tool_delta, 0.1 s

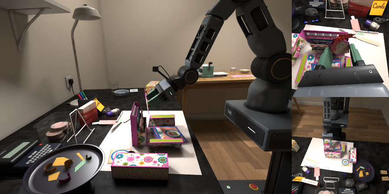R 13 212 660, -83 55 -5, -15 -14 98, 50. Camera 352, -1 28 96, 100 4 0

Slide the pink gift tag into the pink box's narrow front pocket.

R499491505495504515492
